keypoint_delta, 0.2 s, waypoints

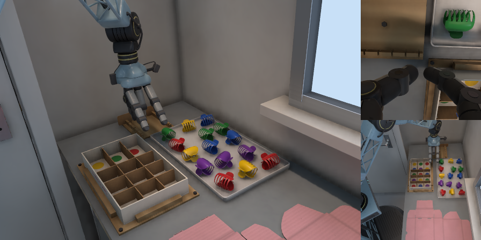R -174 438 910, 1 100 -5, 54 -5 -84, 7, tips 0 -16 176, 30 124 157, 0 14 178, -30 125 157. Base. Camera 527, -4 46 89, 100 8 0

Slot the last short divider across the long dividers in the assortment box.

R510501567494499514499502507t500500500i500500500m500500500r500500500 B500500500
